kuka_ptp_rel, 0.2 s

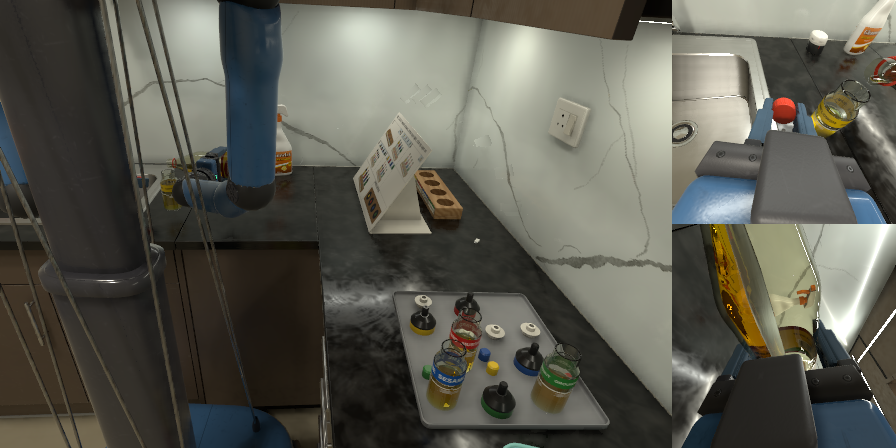R joints -46 -3 78 80 58 -163, 520 -28 153, 98 -18 0, 0 1 100, 78. L joints 18 -19 96 68 -33 -78, 492 232 90, 90 -23 -38, -25 -97 0, 31. Torso joints 830. Base. Camera -675 -368 616, 88 -1 -48, 1 -100 5

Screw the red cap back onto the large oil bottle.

R: GRIP(74.5)
L: GRIP(25.7)
